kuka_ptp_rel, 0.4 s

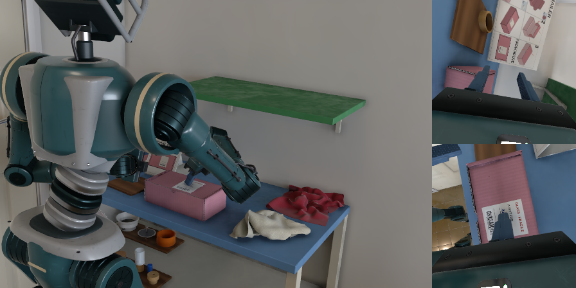R joints 43 17 -53 83 61 -74 -44, 488 13 94, 5 50 -86, 100 -2 5, 0. L joints 6 27 -55 119 -51 -84 162, 432 170 140, 89 34 -29, 31 -1 95, 60. Torso joints 440. Base. Camera -759 -839 726, 81 49 -31, 53 -85 5

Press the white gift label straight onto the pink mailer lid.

R: PTP_REL {A1 -3.15, A2 1.81, A3 -0.92, A4 5.35, A5 -2.00, A6 0.60, A7 2.94}
L: PTP_REL {A1 0.08, A2 0.12, A3 0.16, A4 -0.04, A5 0.26, A6 0.14, A7 0.03}
